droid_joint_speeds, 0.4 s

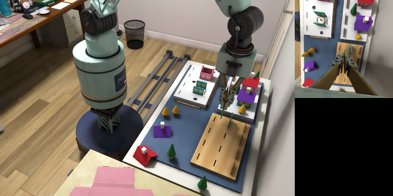R joints 16 33 103 0 43 -105, 755 -204 949, 1 -1 -100, 100 -1 1, 1. Torso joints 51. Camera 808 -1013 1629, -33 68 -66, 90 44 0

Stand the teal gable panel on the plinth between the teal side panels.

[-0.28, -0.22, 0.47, -0.01, -0.25, 0.25, 1.00, 0.000]
